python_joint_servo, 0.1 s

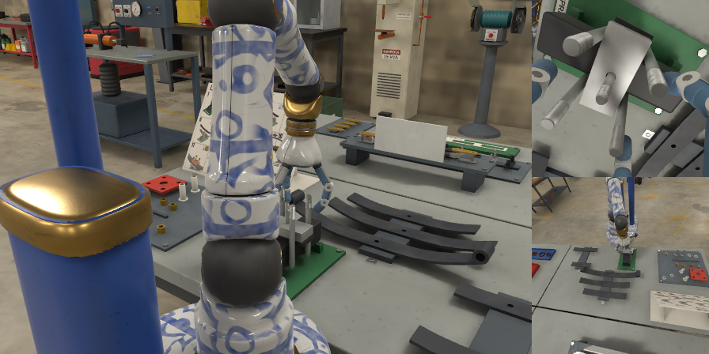R joints -39 12 -19 113 7 62 20, 395 143 1008, -11 0 -99, 99 -7 -11, 90, tips 0 -68 147, 39 23 147, -39 26 144. Torso joints 528. Base. Camera -364 -373 1441, 73 57 -38, 61 -79 -2
arm.servo_j([-0.672, 0.211, -0.335, 1.972, 0.121, 1.081, 0.352])
arm.gripper.move(0.090)
arm.move_thumb(0.000, -0.068, 0.147)
arm.move_index(0.039, 0.023, 0.147)
arm.move_middle(-0.039, 0.026, 0.144)
torso.move(0.528)
base.move(0.000, 0.000, 0.000)

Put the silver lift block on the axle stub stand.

arm.servo_j([-0.675, 0.174, -0.335, 1.921, 0.104, 1.165, 0.375])
arm.gripper.move(0.115)
arm.move_thumb(0.000, -0.070, 0.147)
arm.move_index(0.048, 0.027, 0.146)
arm.move_middle(-0.061, 0.032, 0.142)
